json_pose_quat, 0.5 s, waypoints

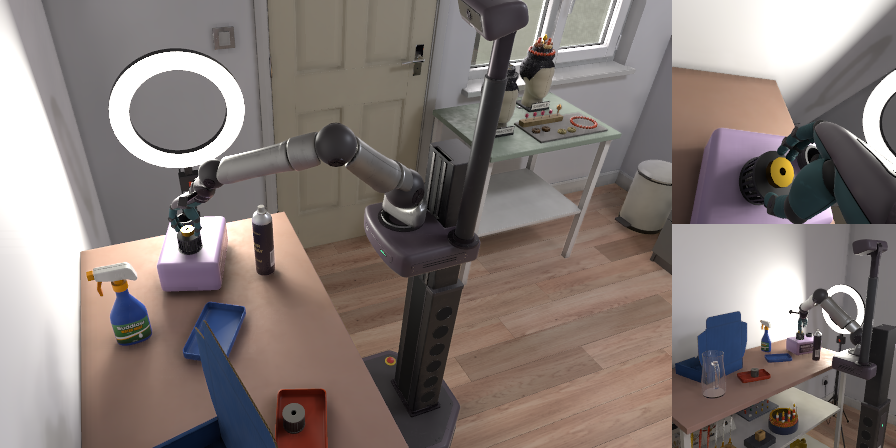R 665 -162 1175, -2 1 -100, 68 -73 -3, 49, tips 15 15 124, 23 79 125, 6 79 126, -10 40 66, -21 38 59. Base. Camera 736 1145 2120, -30 -75 -59, -93 36 2
{"arm": {"position": [0.665, -0.162, 1.175], "rotation": [0.011, -0.931, -0.366, 0.008], "gripper": 0.049, "thumb": [0.015, 0.015, 0.124], "index": [0.023, 0.079, 0.125], "middle": [0.006, 0.079, 0.126], "ring": [-0.010, 0.040, 0.066], "little": [-0.021, 0.038, 0.059]}, "base": [0.000, 0.000, 0.000]}

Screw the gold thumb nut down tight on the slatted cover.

{"arm": {"position": [0.665, -0.165, 1.178], "rotation": [0.002, -0.617, -0.787, 0.001], "little": [-0.021, 0.039, 0.059]}}
